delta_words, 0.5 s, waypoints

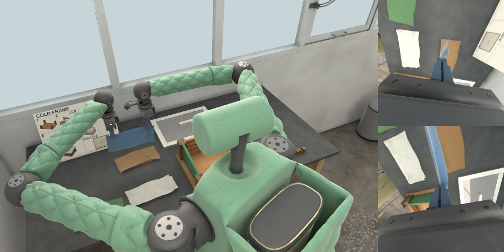R -234 954 1172, 0 100 0, -38 0 92, 2. L -401 954 1105, 0 100 0, -38 0 92, 3. Base. Camera 1235, -2 63 77, 100 3 0

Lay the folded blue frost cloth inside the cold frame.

R right 197 up 10 away 52 tipaway 0 open 2 L right 198 up 11 away 51 tipaway 0 open 3 B500500500
